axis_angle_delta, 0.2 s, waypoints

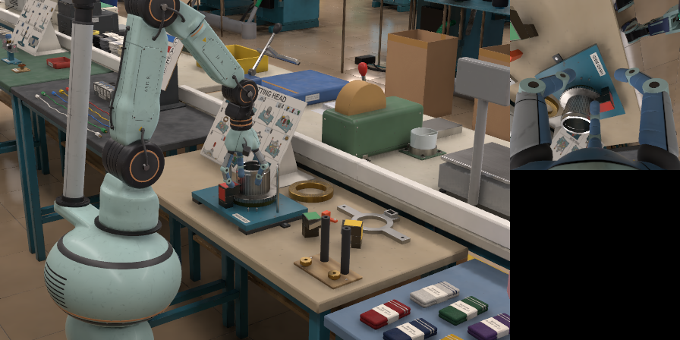R 301 -5 155, 4 1 -100, -52 85 -1, 66, tips 0 -41 147, 35 20 147, -35 20 147. Base. Camera -891 -1615 937, 57 74 -35, 79 -61 0

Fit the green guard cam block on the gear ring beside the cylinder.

position: 2.0 -5.3 1.0; rotation: -0.18 0.37 0.91 2.7; gripper: 6.6; thumb: 0.0 0.0 0.0; index: 0.0 0.1 0.0; middle: 0.0 0.0 0.0
base: 0.0 0.0 0.0
